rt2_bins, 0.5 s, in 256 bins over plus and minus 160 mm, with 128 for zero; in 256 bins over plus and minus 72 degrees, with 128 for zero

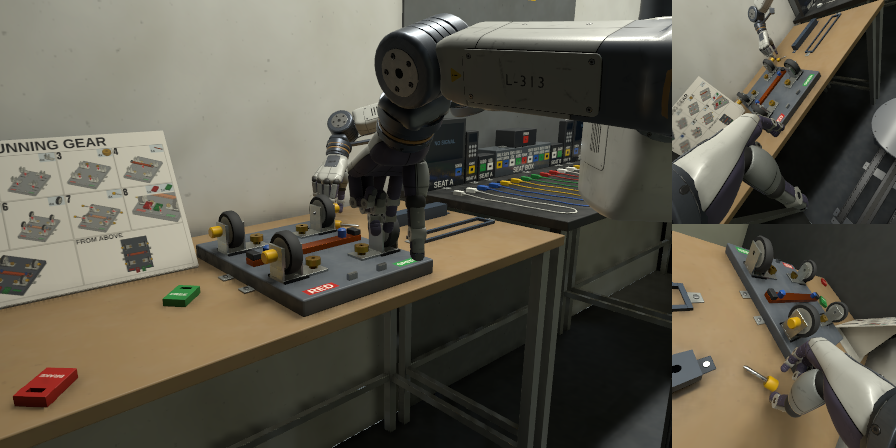R 631 -335 868, 1 0 -100, 10 99 0, 21, tips 15 22 125, 15 72 126, 6 44 74, -10 41 65, -22 39 60. L 400 295 991, 0 0 -100, -47 88 0, 96, tips 15 12 123, 24 -106 124, 6 -103 126, -10 -40 66, -21 -39 60. Base. Camera 328 891 1164, 23 -94 -25, -97 -24 -2

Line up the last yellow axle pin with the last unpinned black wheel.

0 129 130 119 128 128 128 200 128 128 128 128 128 128 128 128 128 128 128 128 128 128 128 128 128 128 128 128 128 0 128 128 128 128 128 128 128 128 127 128 128 128 128 128 128 128 128 128
